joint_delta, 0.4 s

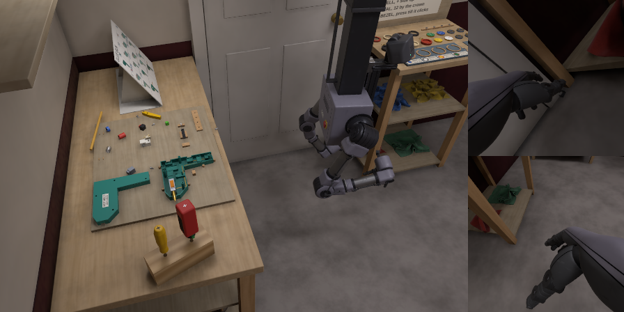R joints -29 1 136 -157 91 -165, 222 -64 343, -37 43 -82, 92 6 -39, 96, tips 15 -12 123, 26 105 124, 5 106 125, -16 106 122, -40 102 103. L joints -30 9 64 -69 -55 132, 135 481 76, -1 37 -93, -25 -90 -35, 30, tips 70 -67 102, 28 -128 111, 5 -96 127, -13 -68 117, -29 -49 93. Torso joints 24. Base. Camera -509 -1487 1846, -2 73 -68, 100 -1 -4

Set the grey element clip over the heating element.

R500501500500500500500 L500500500500500500497t488468477i501490492m500457485r494429486l485429495 B500500500
